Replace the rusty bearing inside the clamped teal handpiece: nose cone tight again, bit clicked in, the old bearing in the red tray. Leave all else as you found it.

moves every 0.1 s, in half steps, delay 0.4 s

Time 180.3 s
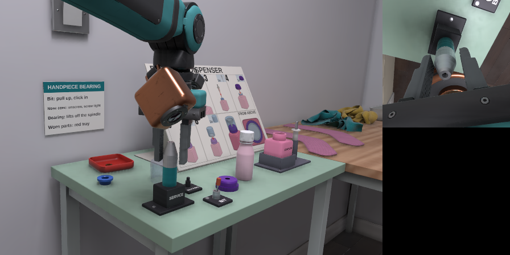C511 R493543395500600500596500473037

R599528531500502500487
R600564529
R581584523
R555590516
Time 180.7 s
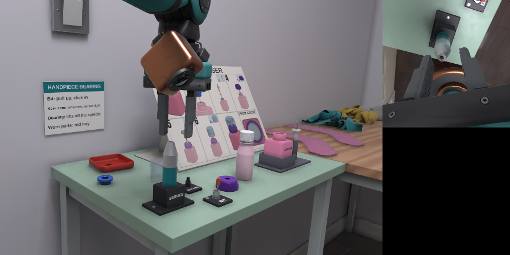C511 R497531396500600500596500473037

R532578508
R514558503
R505536498
hold
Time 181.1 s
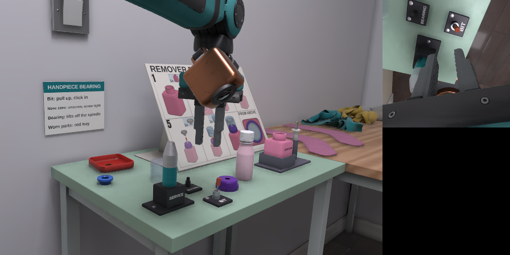C511 R513543402500600500596500472024

hold
hold
R498498499
hold
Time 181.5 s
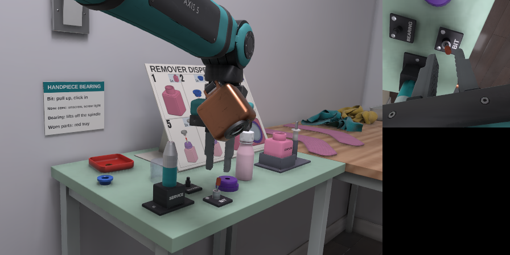C511 R515551402500600500596500472024

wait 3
R498498499
hold
hold
R498506499
R499516497
R499526497
R501528498
R501522498
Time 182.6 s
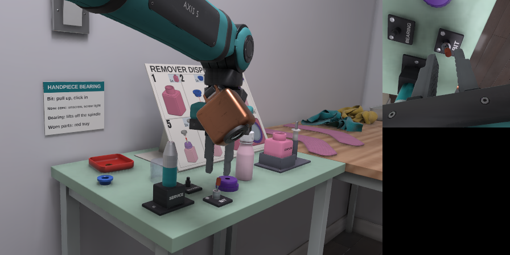C511 R515552402500600500596500472024

R501514498
hold
R498502499
R498500499
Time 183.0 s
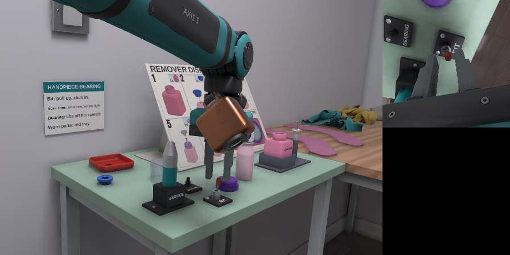C511 R515556402500600500596500472024

R498500499500500500477
hold
hold
hold
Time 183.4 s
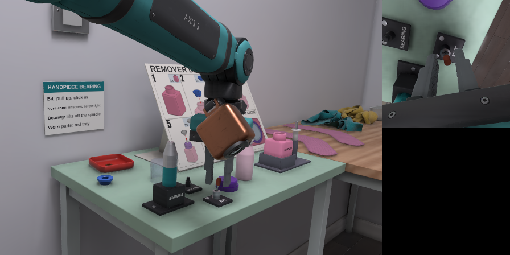C511 R515557402500600500596500472024

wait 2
R499478497
R496454498
R489420494500498500500
R479398493500496500500
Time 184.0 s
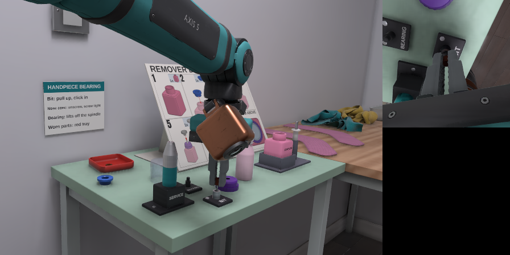C511 R515558402500600500596500472007

R459388487500494500500
R442390482500492500500
R422402476500490500500
R415414472500490500500
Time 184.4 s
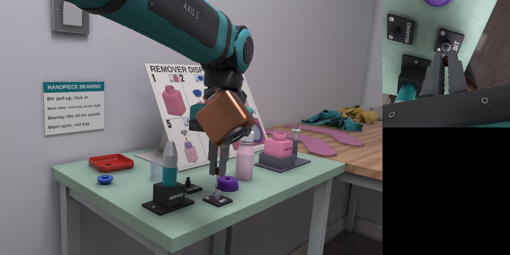C511 R514546402500600500596500473007

R415434472
R425452475500494500500
R443476480
R462492486
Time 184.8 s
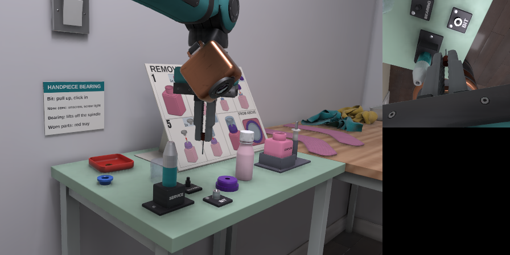C511 R502530398500600500598500478007

R480498491
hold
R496498498
hold
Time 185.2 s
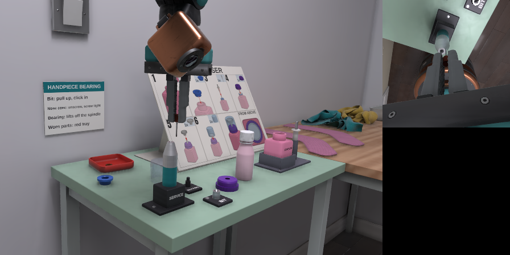C511 R493526395500600500598500480007

hold
R499504497
R499512497497500501500
R499522497
R498528499
R498530499498500499500
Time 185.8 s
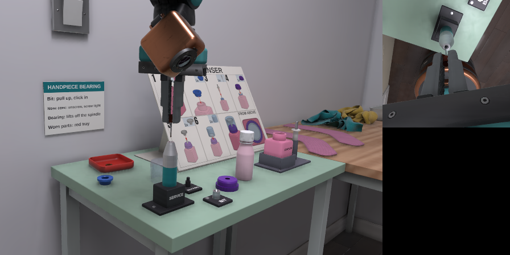C511 R492527395500600500598500480007

R498528499
R498526499
R499524497
R499522497
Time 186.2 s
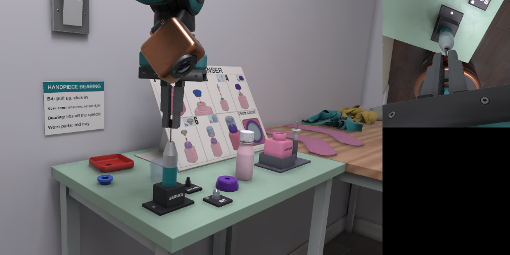C511 R492530395500600498598500480007

R498526499
R498528499
hold
hold
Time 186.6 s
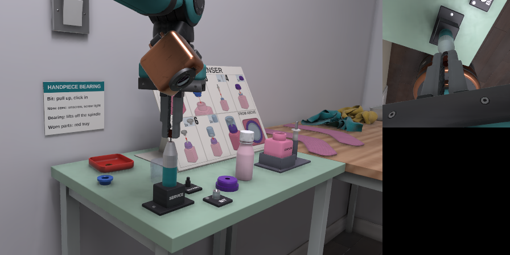C511 R492533395501600499598499480007

R498516499
R498506499
R498500499
R498496499
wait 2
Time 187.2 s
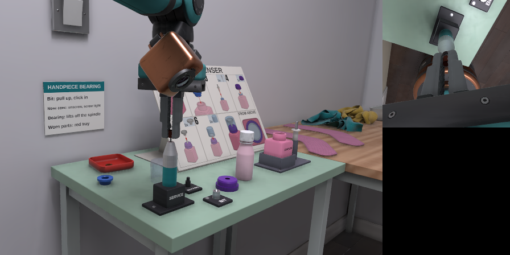C511 R492533395501600498598499480007

hold
R498496499502500501523
R498492499
R498478499
R502462501503500499500
R510442519
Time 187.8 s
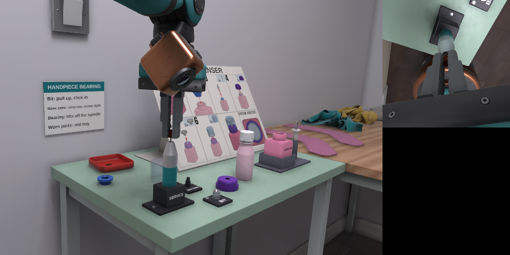C511 R492533395500600498598499480007

R522430544503500499540
R532440570502500501540
R540458586502500501528
R536478576
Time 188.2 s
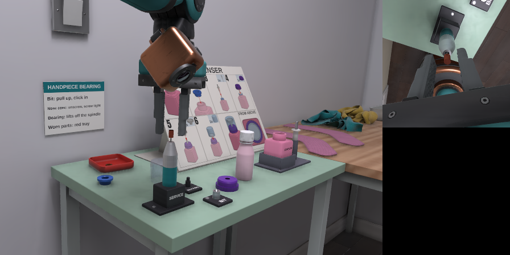C511 R492529396500600499598499480030

R526488557
R513494530
hold
hold
